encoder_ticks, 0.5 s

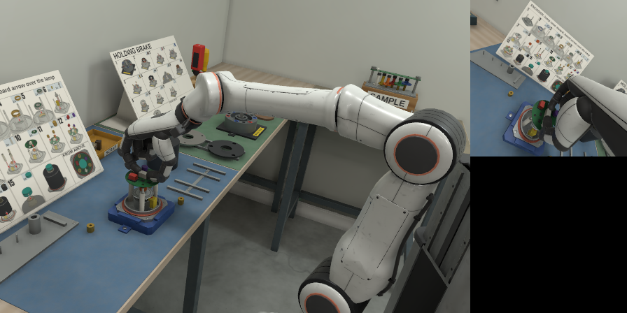R joints 38 -15 117 1 45 -31, 485 -265 961, 6 -3 -100, 90 -43 7, 6, tips 24 47 154, 25 84 156, 9 64 89, -14 61 79, -31 60 72. Torso joints 315. Base. Camera 355 604 1489, -8 -89 -45, -99 2 14
2480,1876,3378,2060,2559,1692,6,24,47,154,25,84,156,9,64,89,-14,61,79,-31,60,72,315,0,0,2048

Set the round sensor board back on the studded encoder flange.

2481,1876,3390,2071,2544,1689,0,25,59,149,27,72,151,9,63,90,-14,61,79,-30,59,72,315,0,0,2048
